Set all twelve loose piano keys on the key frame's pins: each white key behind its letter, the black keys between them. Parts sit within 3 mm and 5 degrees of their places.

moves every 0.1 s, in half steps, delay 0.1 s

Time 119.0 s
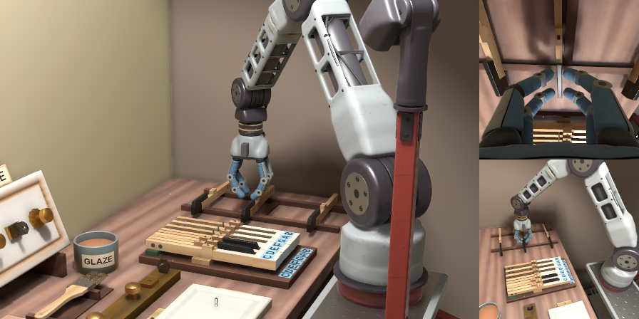C517 R509659719500600500595500467013t519485647i518514646m482515647r482485647e539533655

hold
R502510500
R502522500
R502528500
R502524500
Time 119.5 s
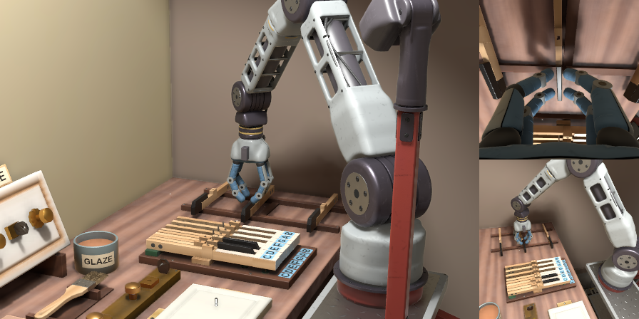C517 R509662719500600500595500467013t519485647i518514646m482515647r482485647e539534656

R500518500
R500512500
R500506500
hold
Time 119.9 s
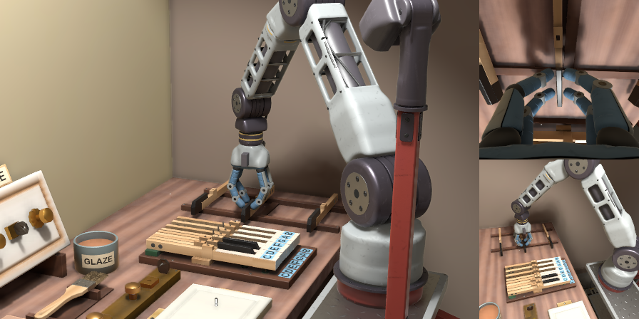C517 R509665719500600500595500467013t519485647i518514646m482515647r482485647e538535658

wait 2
Rt500504500i500498501m500496500r500504500
Rt500506500i500496501m500494500r500506500
hold
Rt500506500i500494500m500494500r500506500
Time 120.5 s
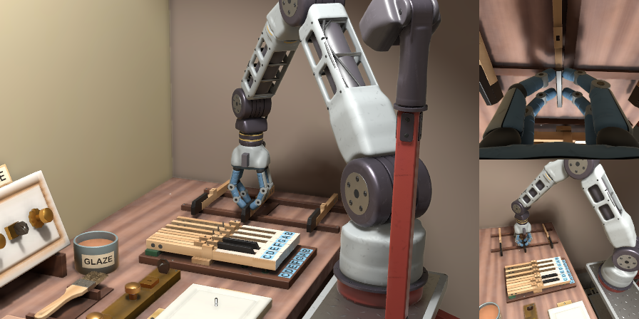C517 R509665719500600500595500467008t519489647i518512647m482512647r482488647e538535658

Rt500504498i500494497m500494497r500506497
Rt500511495i500484492m500484492r500516492
R500502500t500517491i500475486m500475486r500525486
Rt500518490i500473485m500473485r500527485
R500496500i500474486
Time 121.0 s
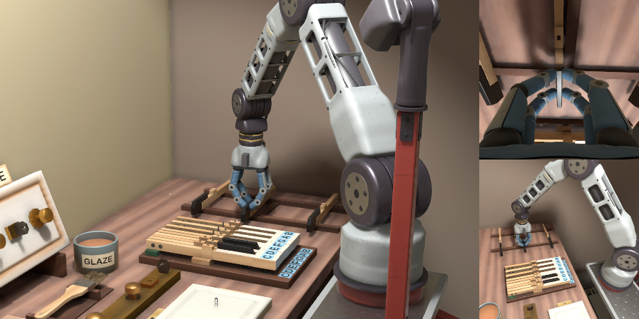C517 R509665719500600500595500467004t519491647i518511646m482510647r482490647e538536658

R500490500m500474486r500526486
R500478500
R500464500
R499450496500496500500
